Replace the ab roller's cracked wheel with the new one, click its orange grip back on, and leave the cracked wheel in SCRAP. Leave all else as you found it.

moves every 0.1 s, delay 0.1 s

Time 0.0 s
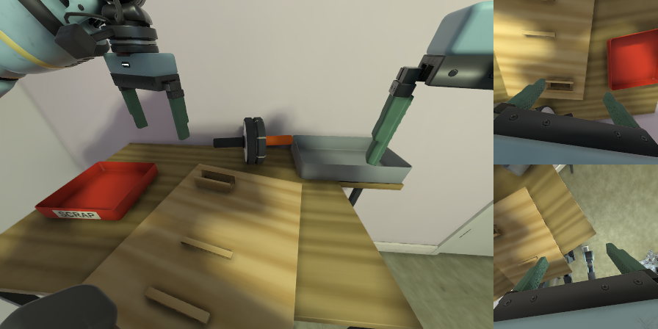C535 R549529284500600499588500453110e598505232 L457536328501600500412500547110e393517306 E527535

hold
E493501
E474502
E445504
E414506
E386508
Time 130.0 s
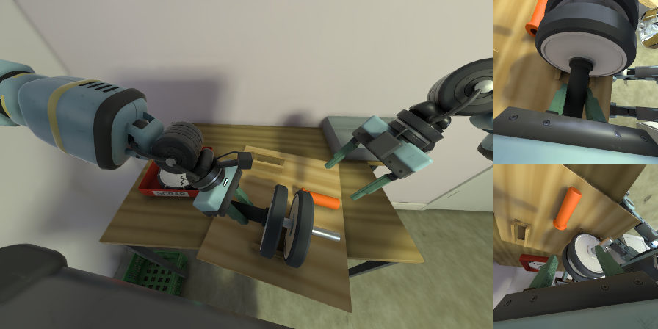C549 R550577302447584490536512408071e626541248 L500595293553583483470499405032e400520300 E512549

R506519504497517506500
R506519504497517506500
R506519504497517507500
R506519504496517507500
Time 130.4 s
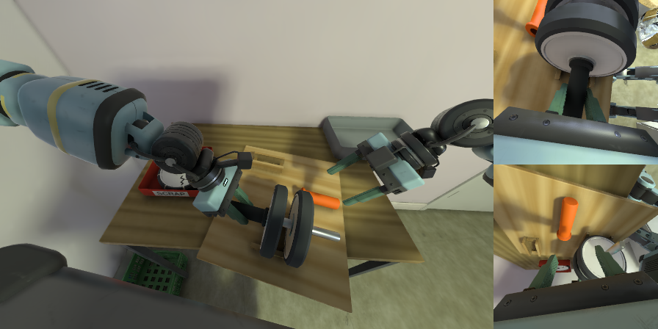C549 R553586304437578503507509401071e632548239 L500595293553583483470499405032e400520300 E512549

R506519504496516507500
R506519504497516506500
R507518504497517506500e506505485
R507516504497515506500e505504487
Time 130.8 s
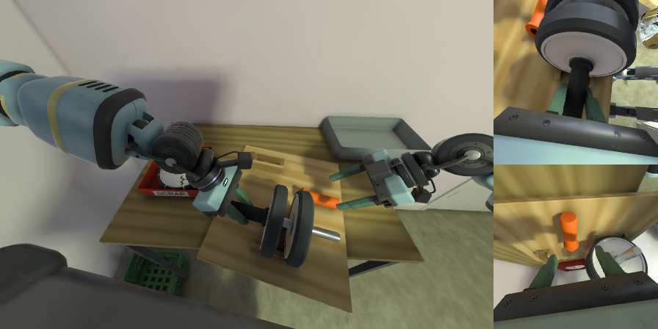C549 R555594305432572513485504401071e634552234 L500595293553583483470499405032e400520300 E512549

R505512503498511505500e504504489
R502508502499507503500
hold
hold
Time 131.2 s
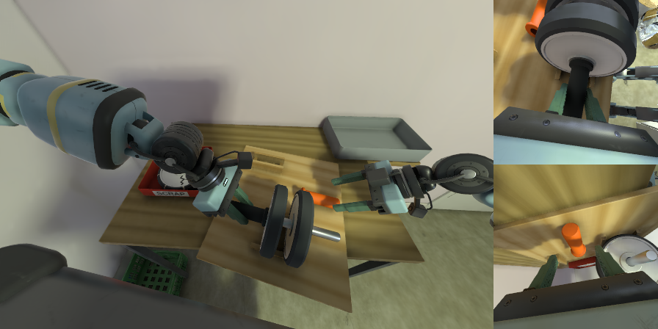C549 R557598307430569521470499405071e635553229 L500595293553583483470499405032e400520300 E512549

hold
R496504501
R491509502500499499500
R486515504
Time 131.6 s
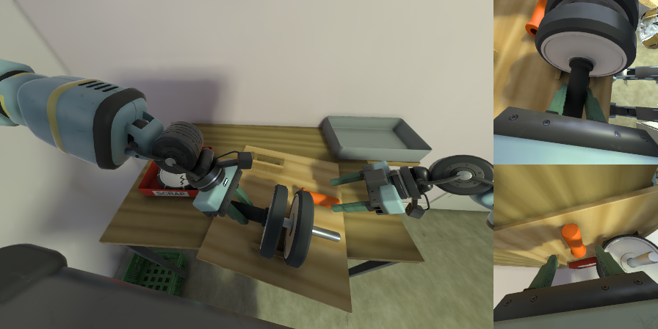C549 R556599307431569521470499405071e635553229 L500595293553583483470499405032e400520300 E512549

R483517505
R485515504499499499500
R489511502499499499460
R491508502500500500460
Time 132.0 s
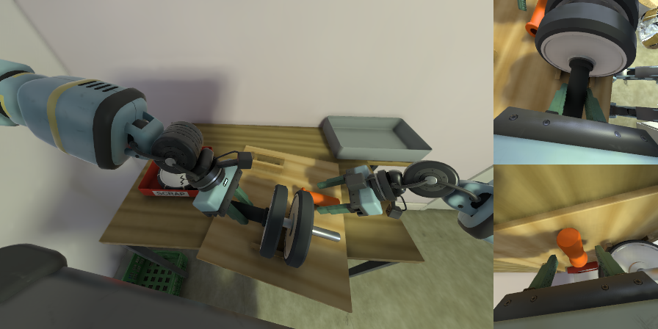C549 R549606309431570519472499404071e632556235 L500595293553583483470499405032e400520300 E512549

R493507502500500500460
R496504501500500500460
R499501500500500500464
hold
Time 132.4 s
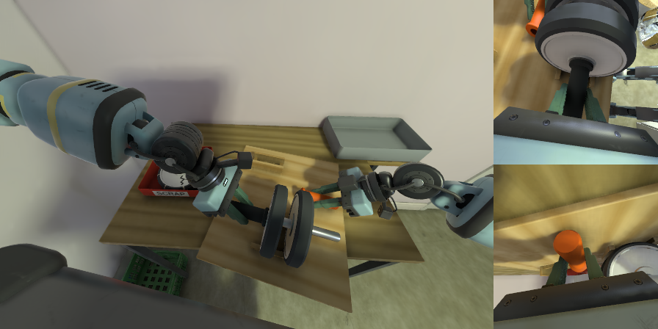C549 R547608309431570520472499404031e631558237 L500595293553583483470499405032e400520300 E512549

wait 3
R501491499
R502482497
R509478489500501499500
R517479478
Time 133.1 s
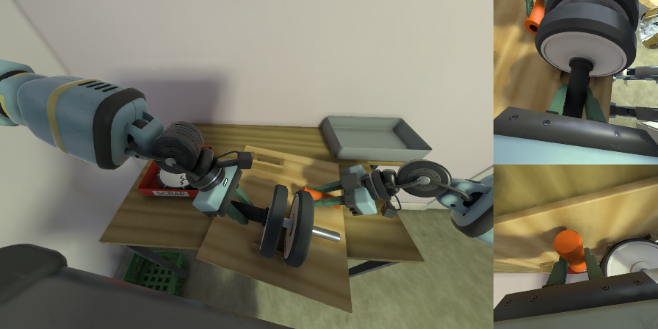C549 R548604309431570519472499404031e632556236 L500595293553583483470499405032e400520300 E512549

R525481468500500498500
R529485461499500497500e517483455
R530488457499501497500
R526489456499500497500
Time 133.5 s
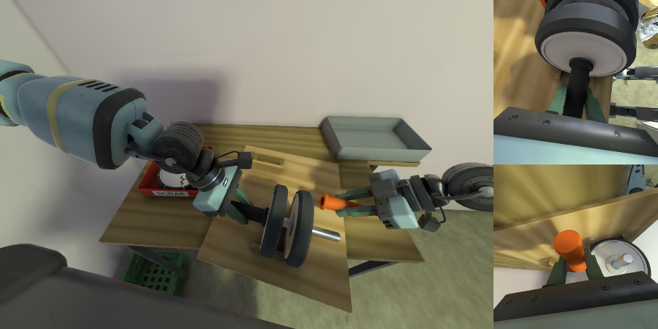C549 R557597296434572520470500404031e638550221 L500595293553583483470499405032e400520300 E512549

R513493456
R499496459
R491499472
R489500486
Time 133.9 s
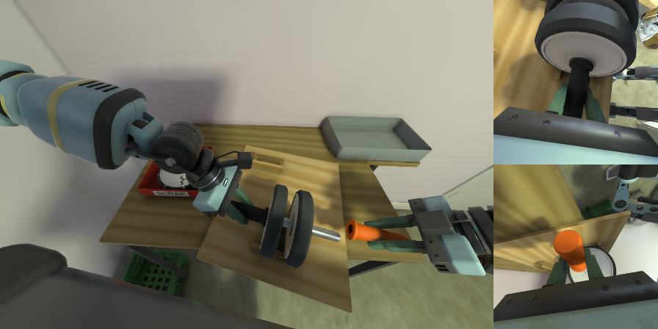C549 R563593277436574520470500405031e641546201 L500595293553583483470499405032e400520300 E512549

R491500496
R494500500
R495500501
R496500501
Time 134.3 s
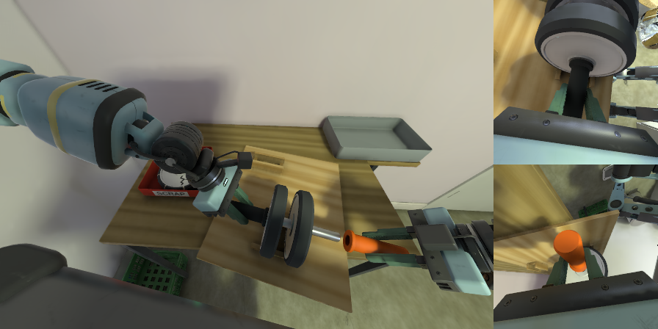C549 R560593273436574519470499404031e641546201 L500595293553583483470499405032e400520300 E512549

R498500501
hold
R500500500500501500500
hold
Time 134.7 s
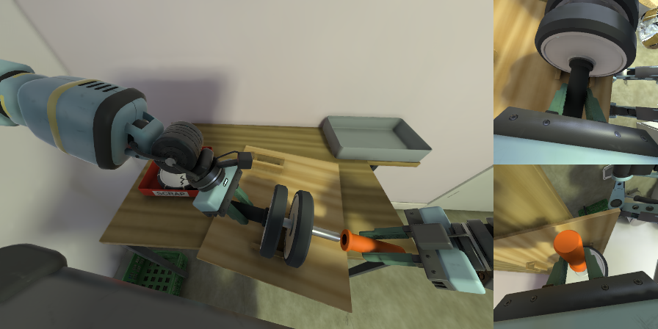C549 R559593274436574519470500404031e641546202 L500595293553583483470499405032e400520300 E512549

hold
R497500502
R493500503500500499500
R492500503
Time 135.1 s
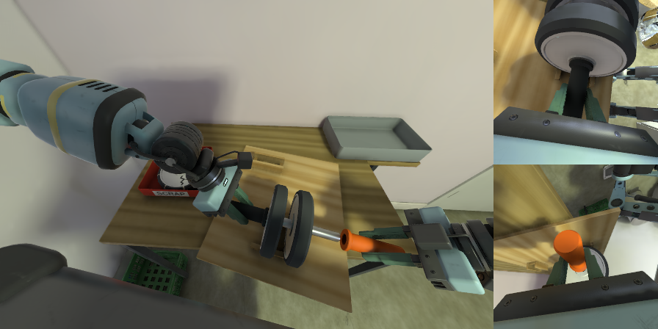C549 R558593274436574520470499405031e641546202 L500595293553583483470499405032e400520300 E512549

R492500502
R493500502
R493500502
hold
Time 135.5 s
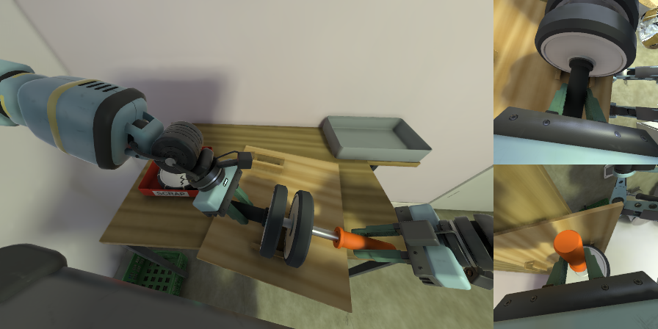C549 R555593275437575520470500405031e641547206 L500595293553583483470499405032e400520300 E512549

hold
R500500500
hold
R499500501
R493500502
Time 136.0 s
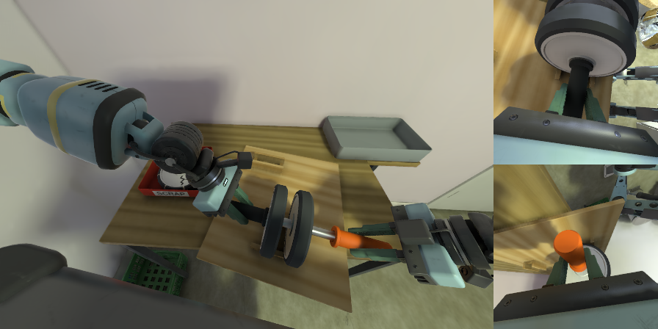C549 R553593275437575520470500405031e641548208 L500595293553583483470499405032e400520300 E512549

R485500505
R476500507e496502527
R472500509e494501533
R475499508
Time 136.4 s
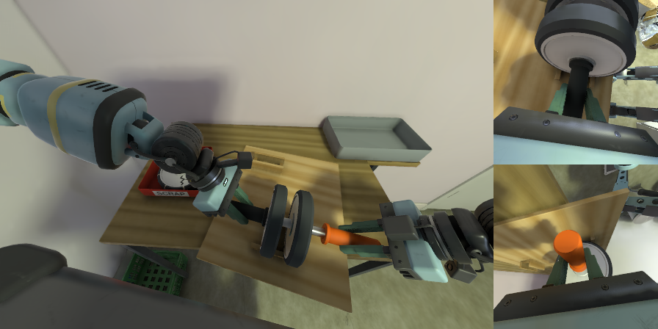C549 R547594277437575520470500405031e640549215 L500595293553583483470499405032e400520300 E512549

R480499506
R483499505
R485500505
R487500504 L503499499
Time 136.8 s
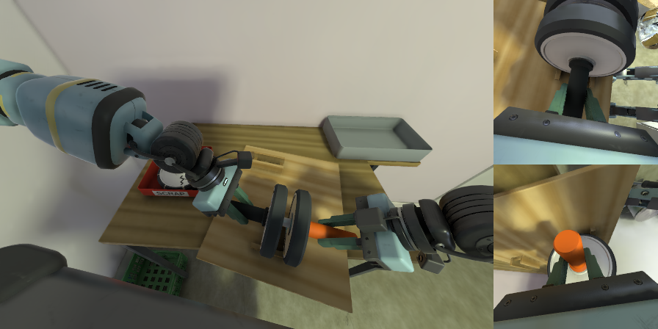C549 R538593280437575520470500405031e637549226 L500595292553583483470499405032e400520300 E512549

R488500503 L505499498
R490500503 L506499498
R490500503 L508499497
R488500504 L511499496
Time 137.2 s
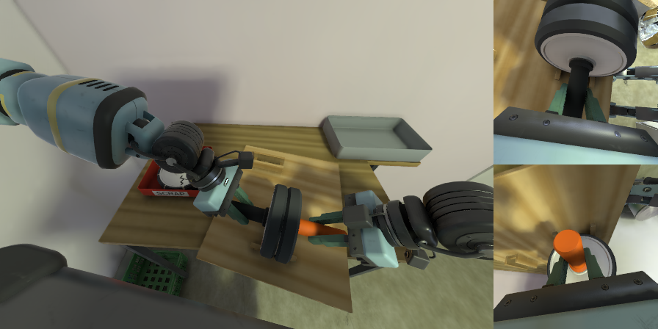C549 R534593281437575519470500405031e635550231 L500595293553583483470499405032e401520300 E512549

R486500504 L513499495
hold
hold
hold
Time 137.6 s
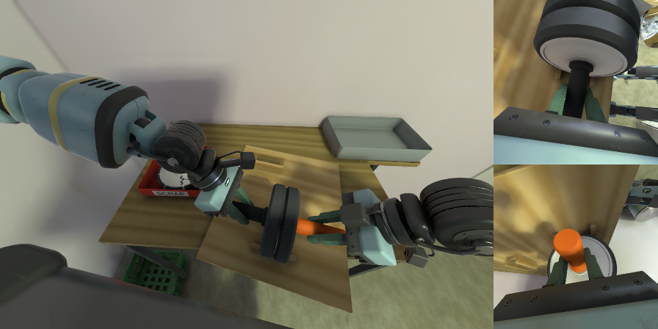C549 R534593282439577519470499405030e634550232 L500595293551584483470499404032e402519300 E512549

R490500503 L509498496
R494500501 L505498498
R498500500 L502498499
R501501500 L500499500
R501500500 L499500500
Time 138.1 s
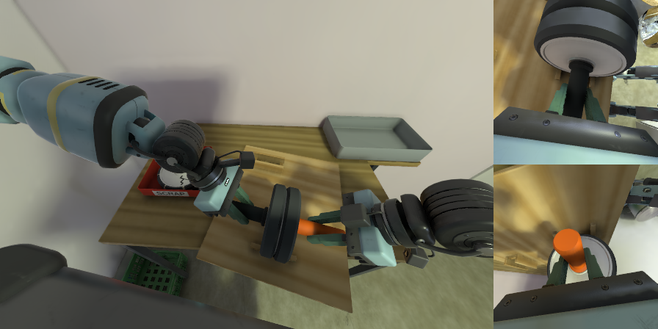C549 R534593281438576519470500405030e634550232 L500595292552584483470499405032e401520300 E512549

hold
hold
R501492500 L499492500
R500484501 L500484501e499492496
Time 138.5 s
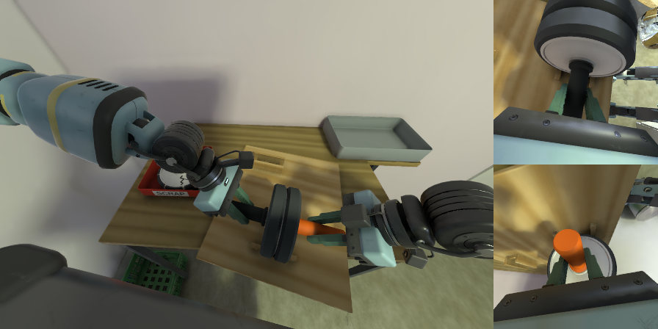C549 R534593281438576519470500405030e635550232 L500595292553583483470499405032e400520300 E512549

R501479506501500502500 L503479505501500499500e501489496
R503478513502499502500 L506478511502499499500e501491497
R507480524502498501500 L510480520502498498500
R510483534503497501500e496493510 L513483529503497498500
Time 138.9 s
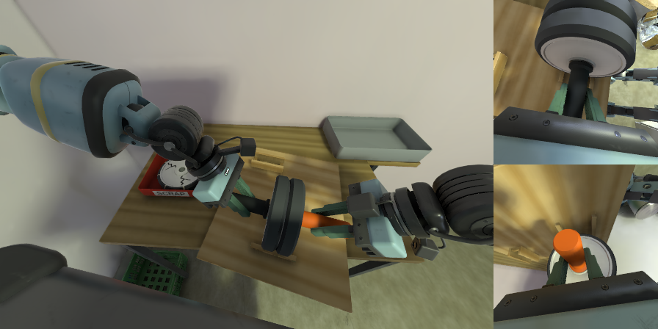C549 R535586284437575520471501404030e635547232 L501587295553584484471500404032e400516299 E512549

R512488540504496501500 L514488535505496498500
R513493542505496501500 L515492537505496498500
R512497543505496501500 L515496537506496498500
R512499543506496501500 L514498537506496498500
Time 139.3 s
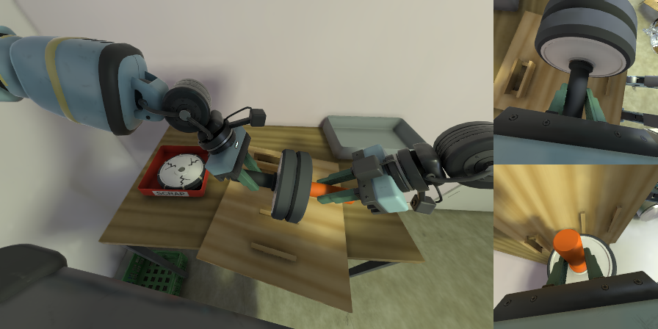C549 R541581303437575520477507403030e631547239 L507582311554584493477506403032e406516301 E512549

R511499541505496501500 L514498536506496498500e517500506
R510499538505496500500 L513499533505496498500e517498505
R507499529504497500500 L510499525504497498500e513500504
R504499519502498501500 L507499516503498498500e508502503
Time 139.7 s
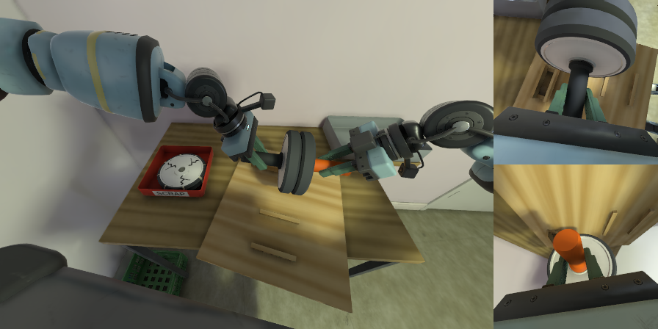C549 R546581318436574522483514402030e628548245 L512582325555584501483513402032e411516302 E512549

R501499509 L504498508e505502502
R499499503501500501500 Le501502501
L502499500
hold
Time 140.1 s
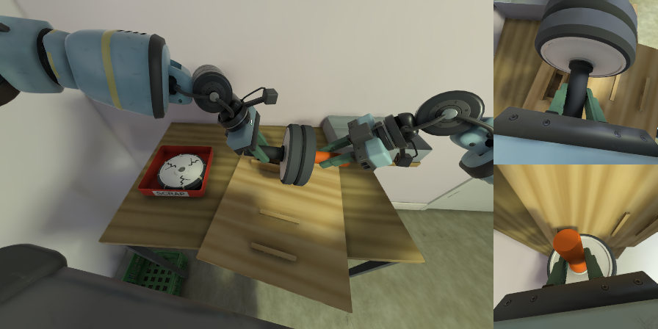C549 R548581323436573522485516402030e626548247 L513582329555583504485515402032e413516303 E512549

B501500500
B509500500
B524500500
B539500500
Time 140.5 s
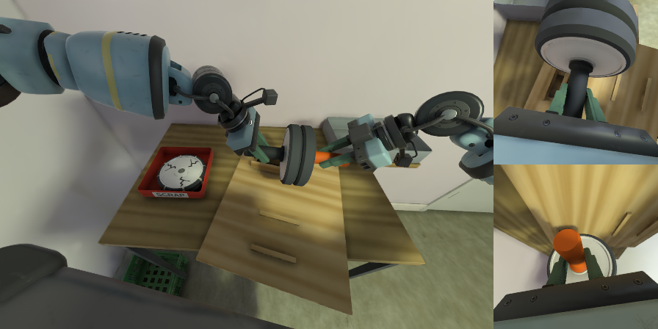C549 R548581324436573523485517403030e626549247 L513582330555583505485516402032e413516303 E512549

B548500501
B547500501
B538500501
B522500500
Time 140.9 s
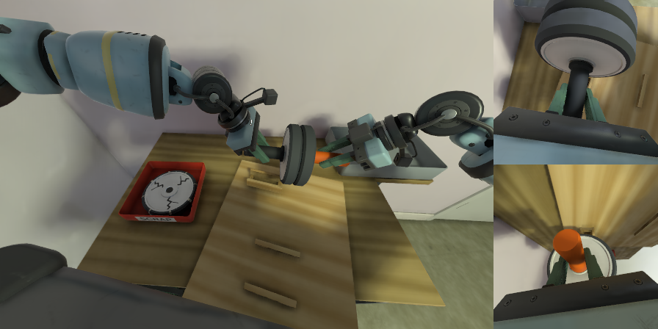C549 R548581323436574522485516402030e626548245 L513582329555583504485515402032e412516300 E512549

R498497497
hold
hold
hold
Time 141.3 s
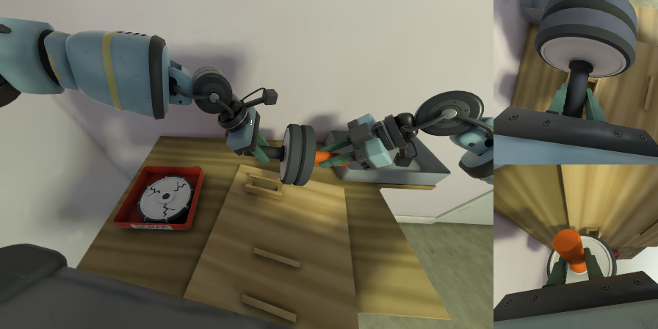C549 R548581323436573522485516402030e626549248 L513582329555583505485515402032e413516304 E512549

hold
hold
hold
R500499508501499501500 L503498506502499499500
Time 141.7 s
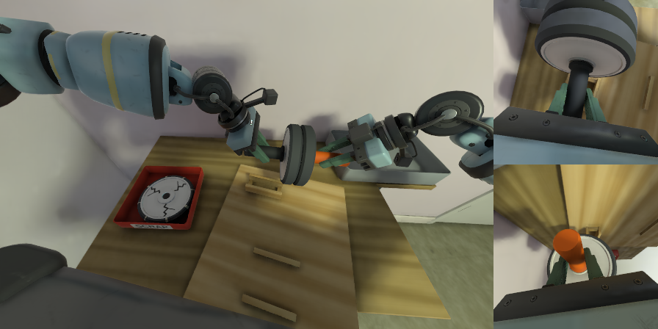C549 R548581323436573522485516402030e626549247 L513582329555583504485515402032e413516303 E512549

R503500518503497501500 L506499514504497499500
R506501530505495501500 L509500524506496498500
R508501538507494500500 L511500531508494498500
R509500543508493500500 L512500536509493498500
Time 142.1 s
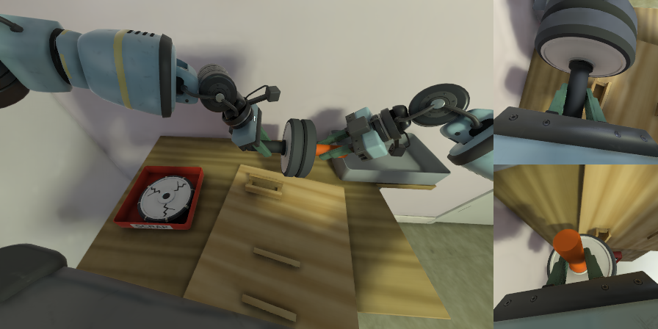C549 R550581333435572523491522403030e623550252 L516582337555582512491521403032e416516304 E512549

R509502544508493500500 L512502536509493498500
R508509538507494500500 L511509532508494498500e523500504
R506517530505495500500 L509516525507496498500e520503504
R503522519503497501500 L506521517505497499500e515507504
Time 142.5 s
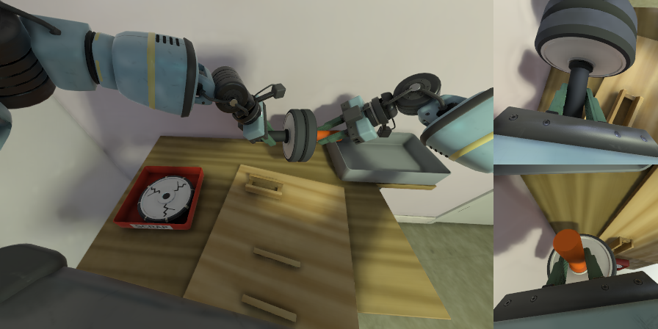C549 R555585352433570524501534406030e611553264 L520587352554579528502532405032e426516306 E512549

R501524511502498501500 L504523509e513511505
R500520505 L503519505502499499500e508508503
R499514502 L502513502e504506502
R499510500 L500508501e501506502
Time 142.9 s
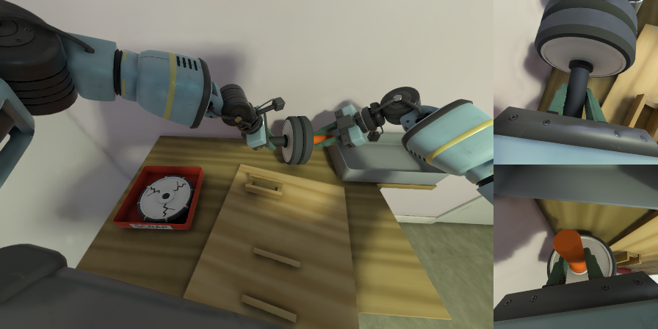C549 R556593355433570525503536407030e608556266 L521595355554579530503534406032e429519307 E512549

R499508499 L500507500e499507502
Le498507502
hold
R499500499
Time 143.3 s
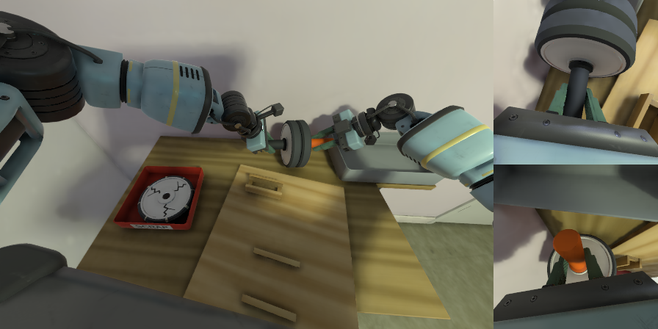C549 R556596355433570525503536407030e607558266 L521598355553579531503534406032e429522308 E512549

hold
R499500500500499500521 L501500501502500500521
hold
hold
L499501500500500499500
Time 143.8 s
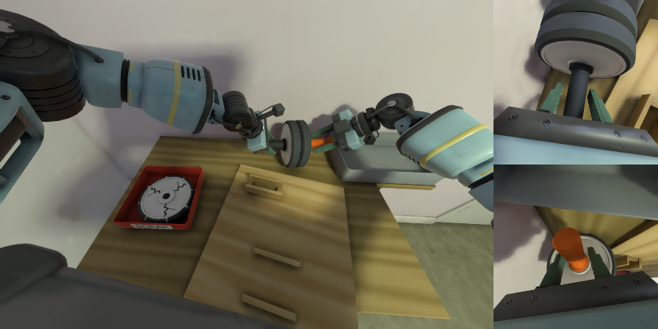C549 R556596356433570524504536407051e607558266 L522598355553578532503536407053e430522308 E512549

hold
hold
R501499499 L499499500
R506495498 L496494498
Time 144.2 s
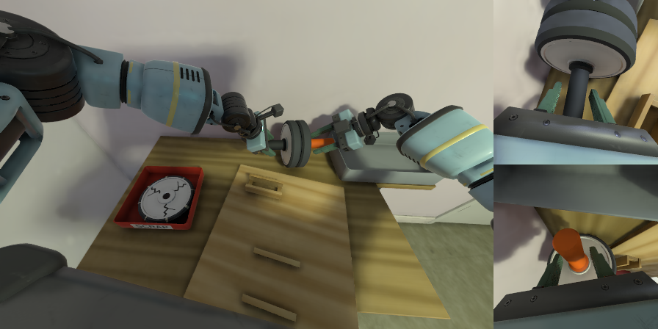C549 R556596356432570524504536407051e607558266 L521598355554578532503536407053e430522308 E512549

R511488496 L491486494500500500518
R516480492 L487478490e477492495
R518474488500500500518 L485473486e474492494
R517469483 L485468481e473490492
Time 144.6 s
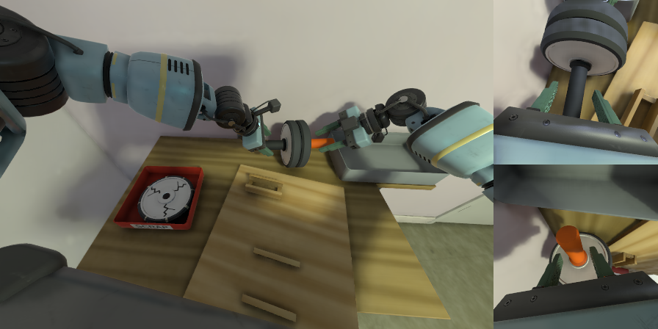C549 R560591353432570524504536407051e610556264 L518592353554578532504536407071e424519306 E512549

R513465477 L488464476e473488490
R510465474 L490464474e477486489
R507468476 L492468475e481491491
R504476482 L494476481e485497494
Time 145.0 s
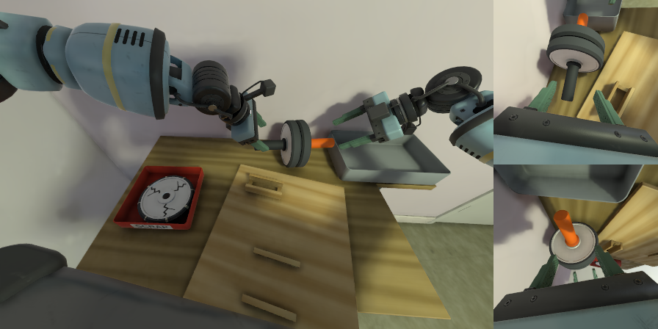C549 R566577344433570524503536407069e619550256 L512577343554578532504536407071e413514302 E512549

R502484488 L496485488
R501493494 L498493494
hold
hold
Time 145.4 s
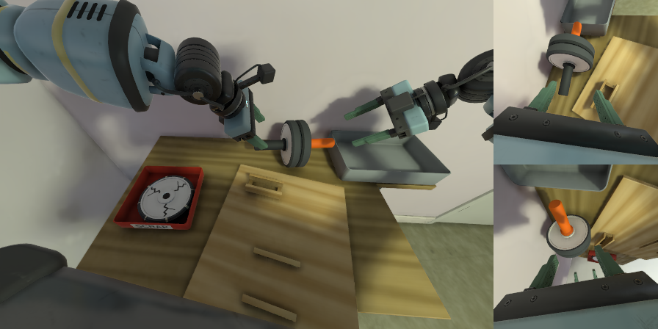C549 R567569338433570524503536407069e623547252 L510569337554578532503536407071e408512300 E512549

hold
L501500500
hold
hold
hold
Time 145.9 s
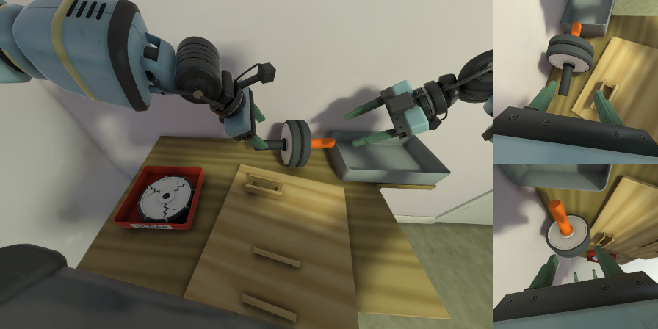C549 R567569338432570524504536407069e623547252 L510569337554578532503536407071e408512300 E512549

hold
hold
hold
hold
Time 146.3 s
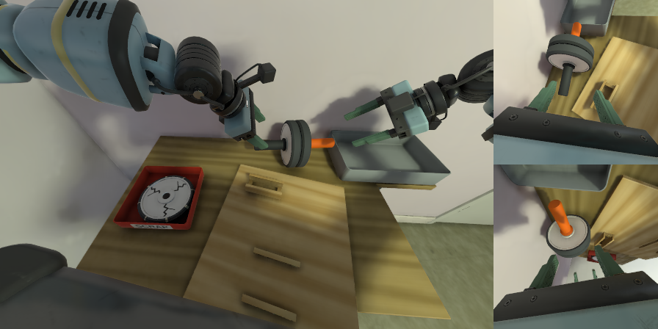C549 R567569338432570524504536407069e623547252 L510569337554578532503536407071e408512300 E512549

hold
hold
hold
hold
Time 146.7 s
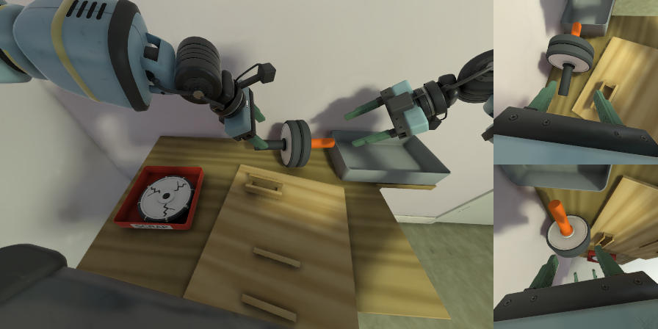C549 R567569338432570524504536407069e623547252 L510569337554578532503536407071e408512300 E512549

done
